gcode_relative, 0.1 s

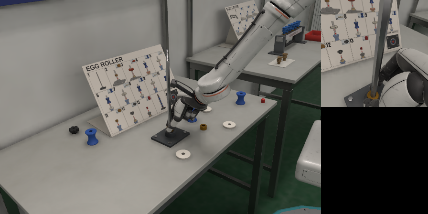R 643 169 51, 41 26 -87, 53 -85 0, 11, tips 23 43 177, 23 86 179, 9 64 89, -14 61 79, -31 59 72. Base. Camera 99 982 617, 52 -73 -44, -83 -56 -5

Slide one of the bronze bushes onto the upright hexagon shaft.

G91 G1 X-1.6 Y-1.2 Z1.2 A0.0 B0.0 C0.0 S11.7
